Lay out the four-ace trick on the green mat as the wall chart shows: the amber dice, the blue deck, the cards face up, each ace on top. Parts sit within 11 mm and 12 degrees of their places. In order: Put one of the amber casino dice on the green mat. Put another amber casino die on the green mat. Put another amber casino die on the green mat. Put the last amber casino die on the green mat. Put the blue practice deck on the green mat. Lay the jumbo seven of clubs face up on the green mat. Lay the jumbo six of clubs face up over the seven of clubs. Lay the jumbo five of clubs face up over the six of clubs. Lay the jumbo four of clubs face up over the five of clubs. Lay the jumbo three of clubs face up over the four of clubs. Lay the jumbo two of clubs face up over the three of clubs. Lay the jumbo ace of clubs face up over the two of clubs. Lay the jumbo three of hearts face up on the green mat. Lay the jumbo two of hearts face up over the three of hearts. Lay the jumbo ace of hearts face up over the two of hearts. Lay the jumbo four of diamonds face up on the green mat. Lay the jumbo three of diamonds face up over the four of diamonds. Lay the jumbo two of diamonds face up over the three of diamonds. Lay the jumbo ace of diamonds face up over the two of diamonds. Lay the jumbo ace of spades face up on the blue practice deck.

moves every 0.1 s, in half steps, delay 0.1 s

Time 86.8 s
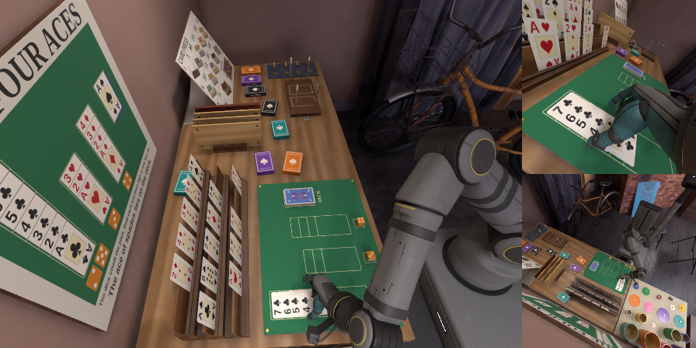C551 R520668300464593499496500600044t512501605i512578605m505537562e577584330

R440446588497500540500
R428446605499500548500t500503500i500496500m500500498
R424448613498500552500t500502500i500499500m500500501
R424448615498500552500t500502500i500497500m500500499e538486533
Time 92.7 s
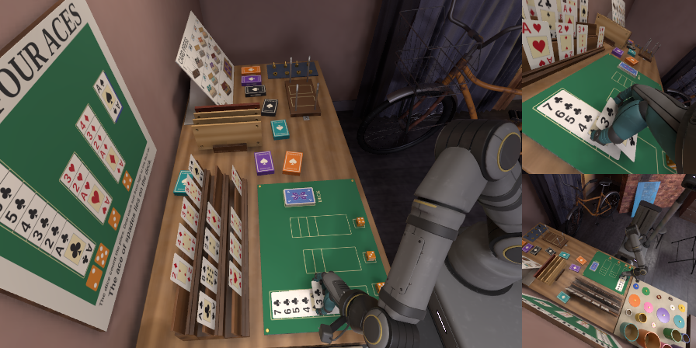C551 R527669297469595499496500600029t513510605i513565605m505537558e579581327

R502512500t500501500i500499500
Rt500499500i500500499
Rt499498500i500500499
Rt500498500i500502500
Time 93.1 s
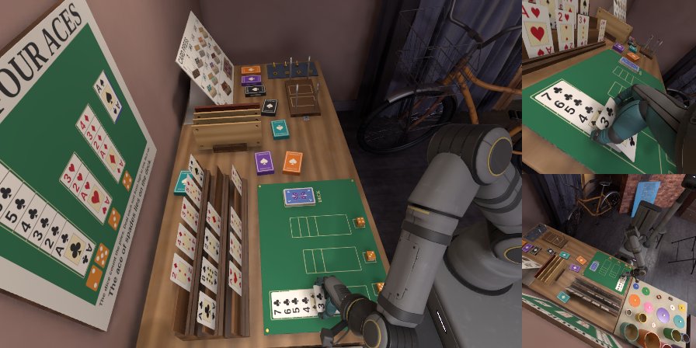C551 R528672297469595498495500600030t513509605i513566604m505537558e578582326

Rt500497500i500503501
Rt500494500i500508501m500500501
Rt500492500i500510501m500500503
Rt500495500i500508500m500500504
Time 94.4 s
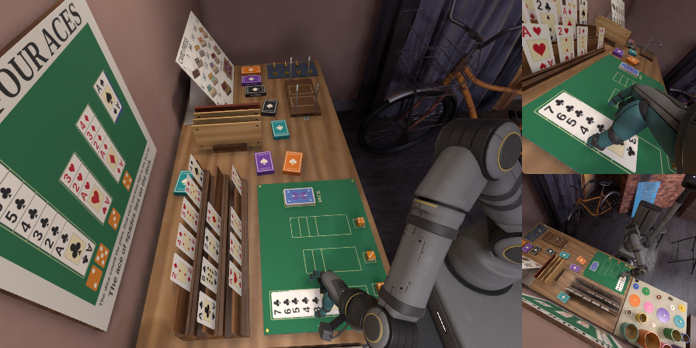C551 R522665300459591498496500600043t513501605i513577605m505536562e582579328

R406440555498500558500t500504500i500495500m500500498
R400442559498500562500t500499500i500499500m500500501
R398442559496500562500t500501500i500502500m500500501
R396444559495500564500i500502500e491512515
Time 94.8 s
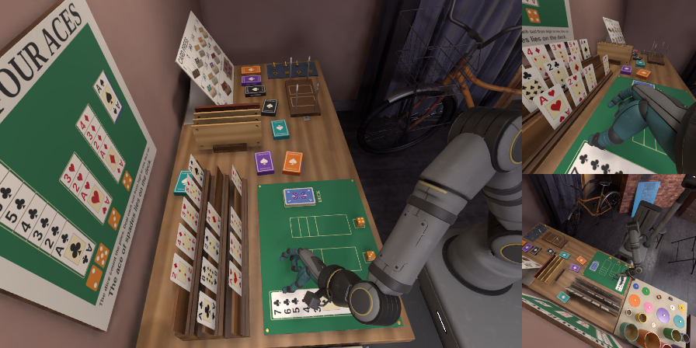C551 R503653311428570497496500600040t513503605i513574605m505536562e585577329

R393450560497500564500e474526520
R391468560497500564500e456544523
R394486555498500560500t500499500e444560520
R411502544498498550500
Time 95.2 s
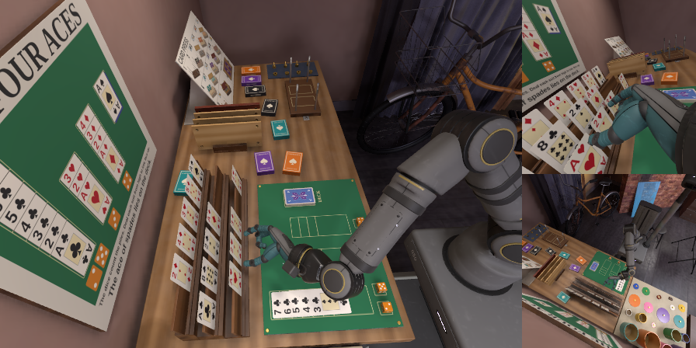C551 R483645321407537497496500600040t513504605i513575605m505536563e579584333

R436508531499498536500
R465508520500500522500
R483504509499500512500
hold
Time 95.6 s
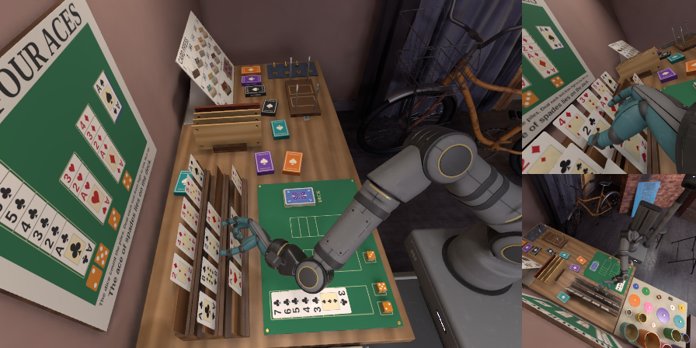C551 R474646326402521496496500600041t513503605i513575605m505536563e573591334

hold
hold
R478510500
R456518499
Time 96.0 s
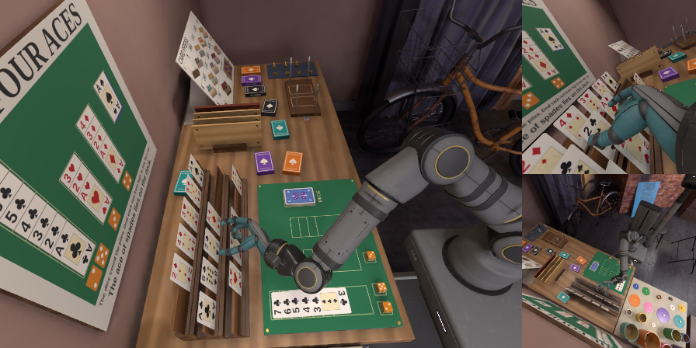C551 R473646326402520496496500600041t513503605i513575605m505536563e572592334

R446520498
R452514499t500501500i500497500
R462506499t500507500i500491500
R470504500t500510500i500494500
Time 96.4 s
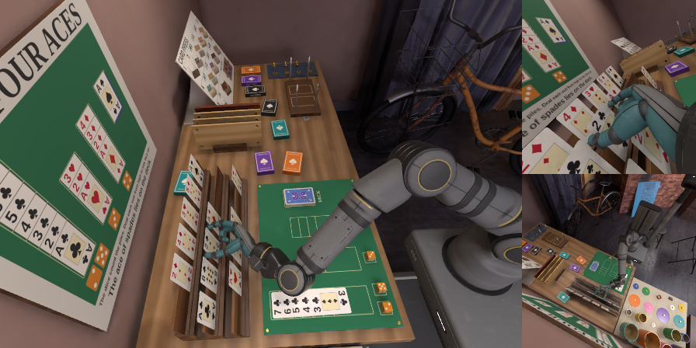C551 R464649325402520496496500600038t513504605i513572605m505536563e568598332

R478504498t500510500i500495500
R482504499t500498500i500499500
R488502501t500498500i500495500m500500498
Rm500500497
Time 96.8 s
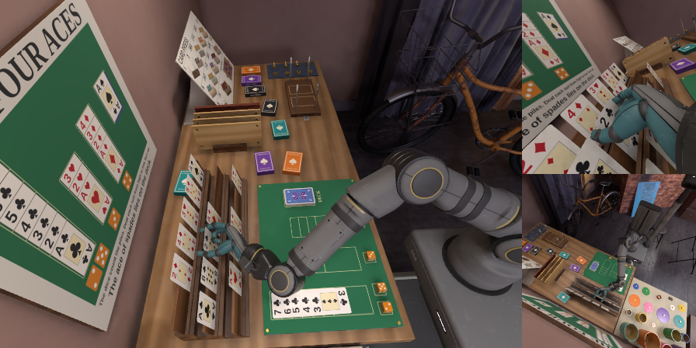C551 R460650325402520496496500600032t513508605i513568605m505536562e566601331

Rt500503500i500495500
Rt500504500m500500497
Rt500505500i500497500
Ri500496500m500500498
hold
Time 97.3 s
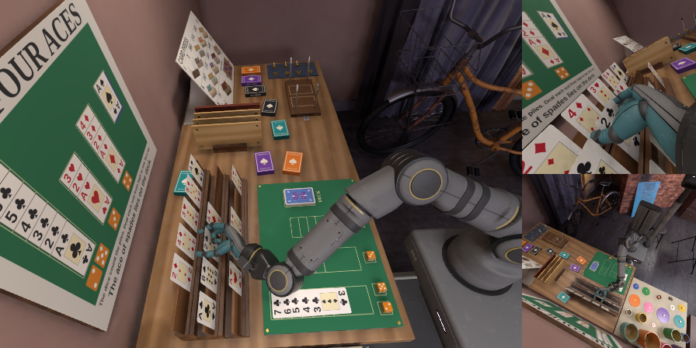C551 R460650325402520496496500600029t513509605i513565605m505537558e566601331

R500496500
R498484500
R494466502
R492432501500500496500
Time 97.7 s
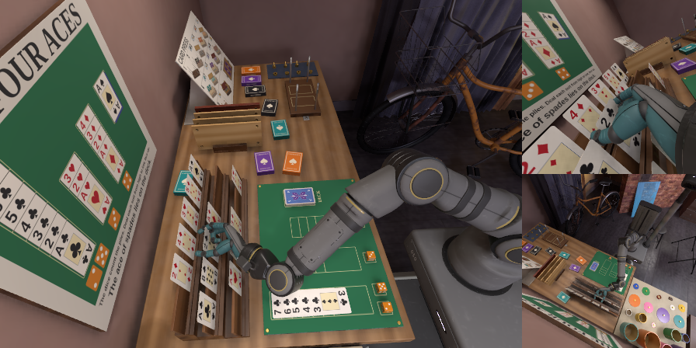C551 R459648325402520496496500600029t513509605i513565605m505537558e566600331

R492404501501500490500
R498382498501500482500
R508380495502500476500e542440501
R539404485500500470500
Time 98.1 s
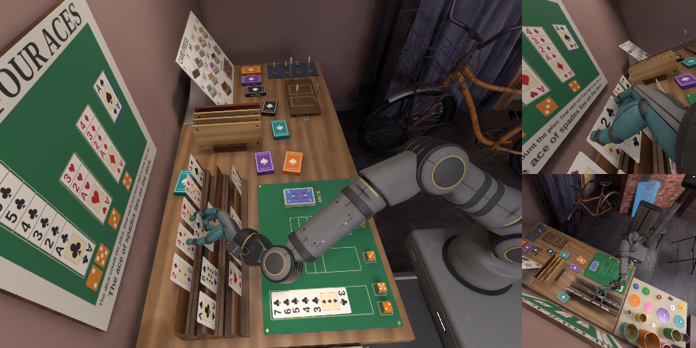C551 R459629325405530496496500600029t513509605i513565605m505537558e572590330

R570444477501500464500
R601492467501500460500
R615532460503500458500
R619560458503500458500
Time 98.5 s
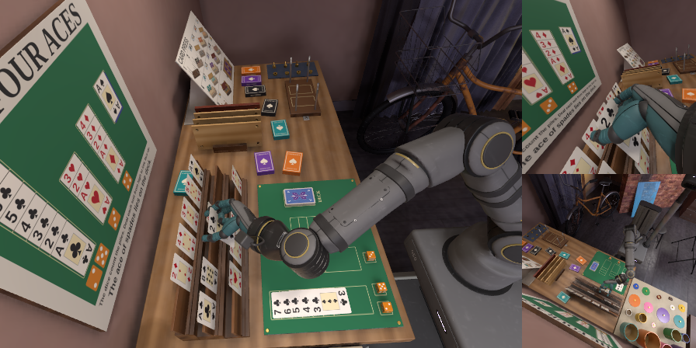C551 R475625319414551496496500600029t513509605i513565605m505537558e583579330

R617576458501500456500
R615582458501502456500e524482496
R613584456501502456500
R613584458503502456500
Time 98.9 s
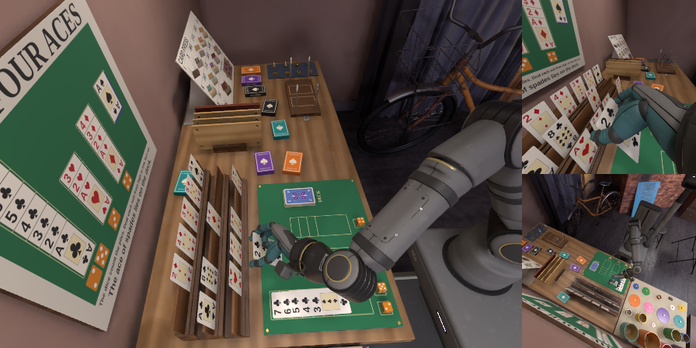C551 R497639311430572497496500600029t513509605i513565605m505537558e589574328

R613586458501500456500
R613586456501500456500
R611584458501500456500
R603580461503500458500
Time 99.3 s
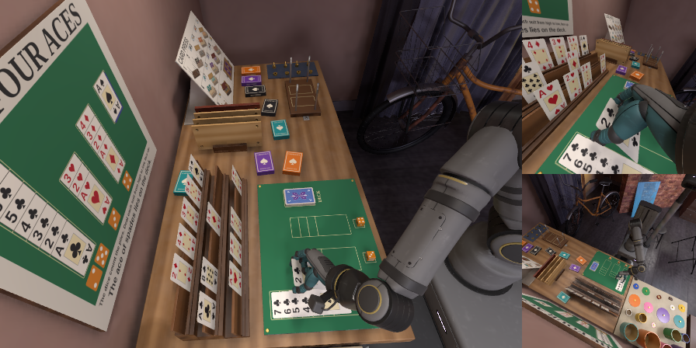C551 R518655303452588498495500600029t513509605i513565605m505537558e589574326

R591576466503502464500
R566566477502502474500e464526499
R543556487499500484500
R520538495499500492500
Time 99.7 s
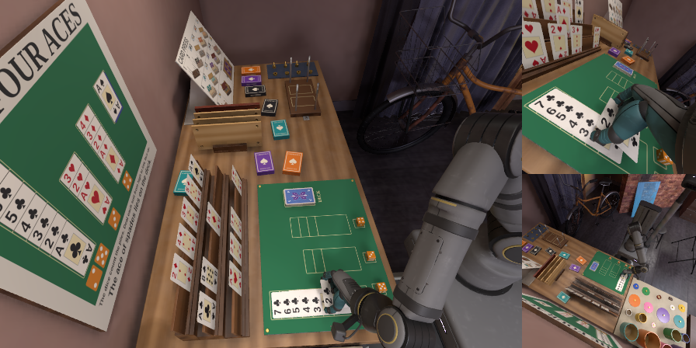C551 R532668298468595499496500600029t513509605i513565605m505537558e584577326

R508526499t500503500i501498500
R502512500t500501500i500499500
Rt500499500i500501500
Rt500498500i500501500
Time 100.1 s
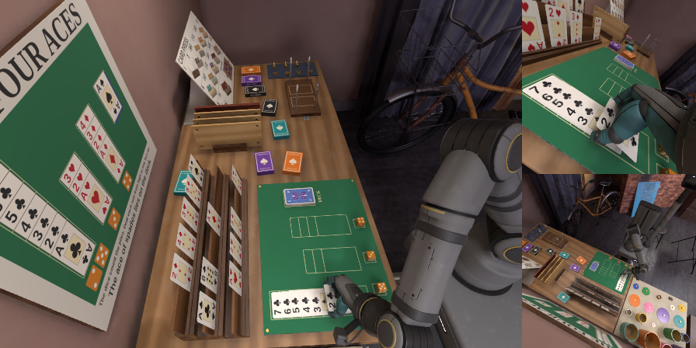C551 R534671298469595499496500600030t513508605i513565605m505537558e582579326

Rt500498500i500502500
Rt500498500i500502500
Rt500494500i500508500m500500501
Rt500491500i500511500m500500503
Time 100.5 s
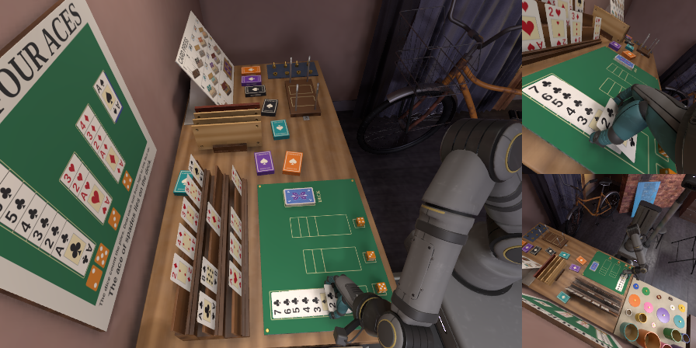C551 R534671298469595499496500600035t513505605i513569605m505537558e582579326

Rt500493500i500509500m500500504
Rt500498500
Rt500502500m500500502
hold
Rm500500501
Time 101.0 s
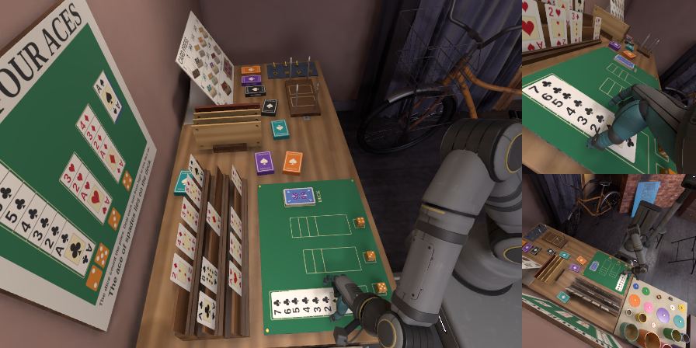C551 R534671298469595499496500600043t513501605i513578606m505536562e582579326

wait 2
R496488502500500502500
R486474499499500508500
R462458495499500520500
R436448491499500536500t500501500i500498500
R413442486499500548500t500502500i500497500
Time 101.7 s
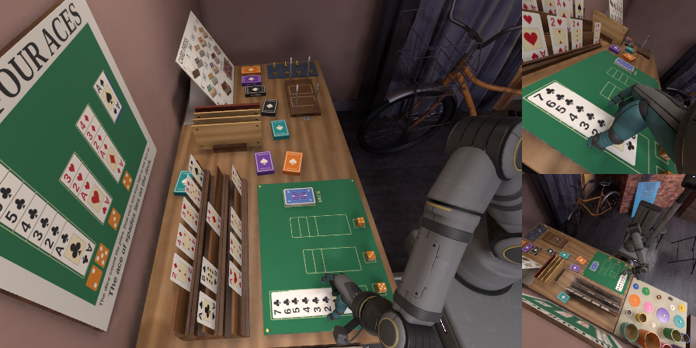C551 R529666297462592498496500600043t513501605i513578606m505536562e584577325

R397440485498500558500t500503500i500496500m500500498
R389442482496500562500t500499500i500500499m500501500e479514484
R387444484495500564500t500503500i500497500m500500499e469522484
R387446484497500564500t500500499i500501500m500500501e463530481
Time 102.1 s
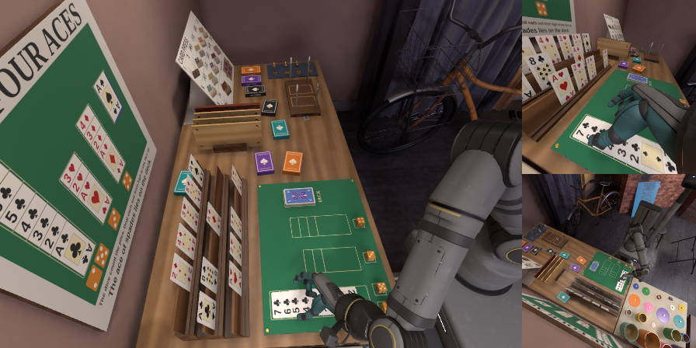C551 R510655294432573497496500600041t513503605i513575605m505537562e581579321

R385450484497500566500e458538475
R383466482497498564500t500499500i500502500e448554470
R387484482498498562500e442568466
R407500487498498550500
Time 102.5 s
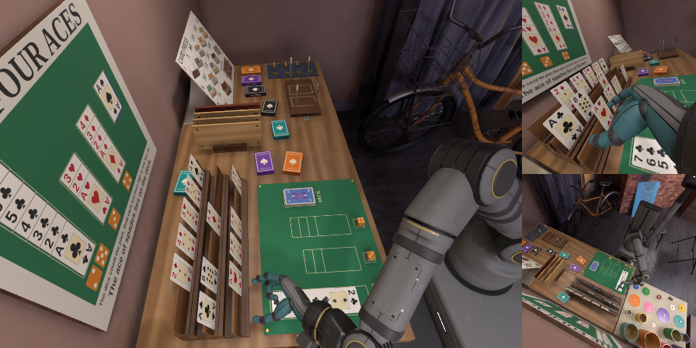C551 R487646291409542496496500600040t513503604i513575605m505537562e572588316

R432508491499500538500
R462506495498500522500
R482504499
hold
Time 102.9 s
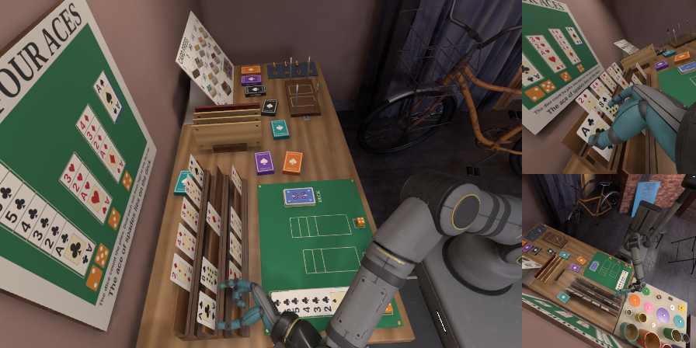C551 R476646289402522496496500600041t512503605i513575605m505537562e567596312

hold
hold
R478510502
R456520501
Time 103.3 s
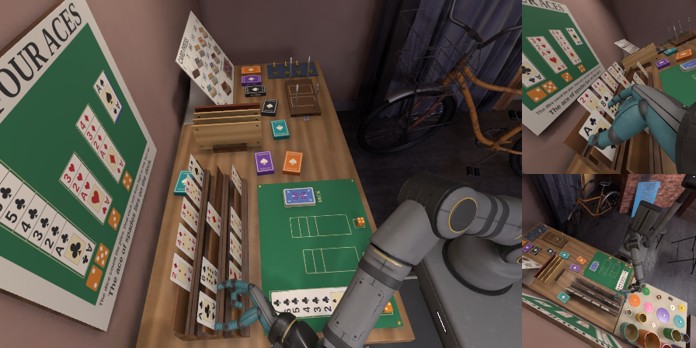C551 R474646289402521496496500600041t512503605i513575605m505537562e566597312

R446522500
R452516499t500502500i500497500
R462508499t500507500i500491500
R470506500t500501500i500499500
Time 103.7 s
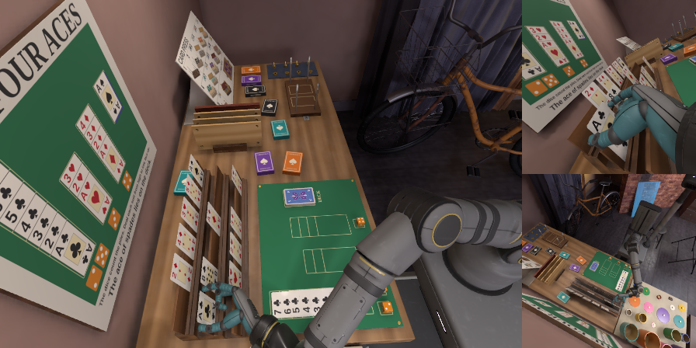C551 R465650289402521496496500600037t512505605i513572605m505537562e563604309

R478504500t500504500i500496500m500500499
R482502501t500504500i500497500m500500497
hold
R494500502t501500500i500498500m500500501
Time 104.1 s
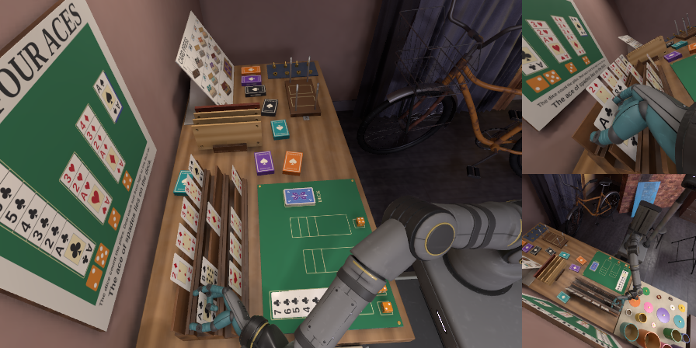C551 R462651289402521496496500600031t512509605i513568605m505537560e562607308

Rt501500500i500499500
Rt500503500i500496500m500500501
Rm500500498
Rt500504500i500496500
Rt500505500i500496500m500500497
R500496502
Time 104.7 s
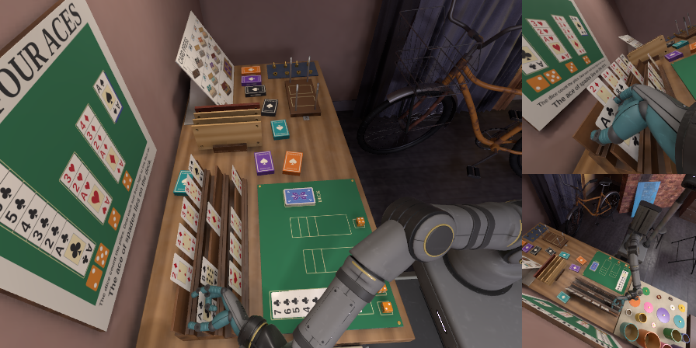C551 R461651289402521496496500600029t513510605i513566605m505537560e562607308

R498484500m500500498
R496466500
R492434499500500496500
R492404501501500492500
